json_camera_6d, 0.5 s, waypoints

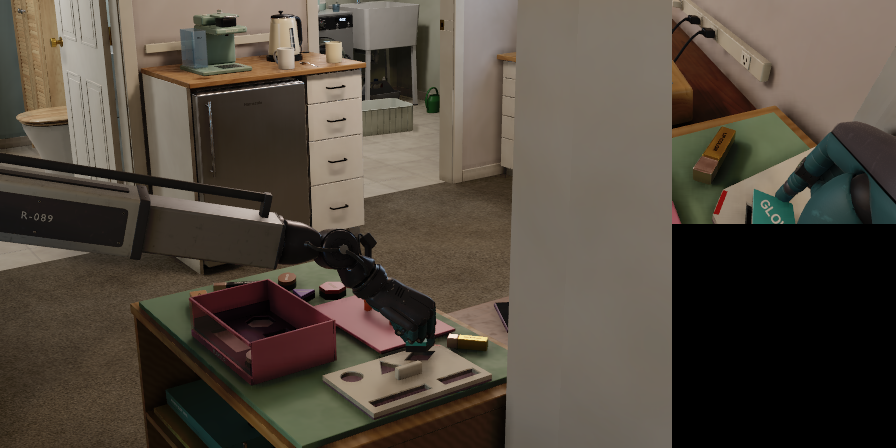R 145 197 1655, 20 78 60, 90 9 -43, 10, tips 15 25 122, 15 68 123, 7 33 70, -8 29 65, -17 31 56. Base. Camera 1554, -3 -95 -30
{"arm": {"position": [0.145, 0.197, 1.655], "rotation": [0.384, -0.625, 0.680, 0.901, 0.090, -0.425], "gripper": 0.010, "thumb": [0.015, 0.025, 0.122], "index": [0.015, 0.068, 0.123], "middle": [0.007, 0.033, 0.070], "ring": [-0.008, 0.029, 0.065], "little": [-0.017, 0.031, 0.056]}, "base": [0.000, 0.000, 0.000]}

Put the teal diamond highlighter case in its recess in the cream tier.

{"arm": {"position": [0.146, 0.210, 1.661], "rotation": [0.375, -0.656, 0.655, 0.900, 0.088, -0.428], "gripper": 0.012, "thumb": [0.015, 0.024, 0.122], "index": [0.015, 0.069, 0.123], "middle": [0.007, 0.033, 0.070], "ring": [-0.009, 0.029, 0.065], "little": [-0.018, 0.031, 0.056]}, "base": [0.000, 0.000, 0.000]}
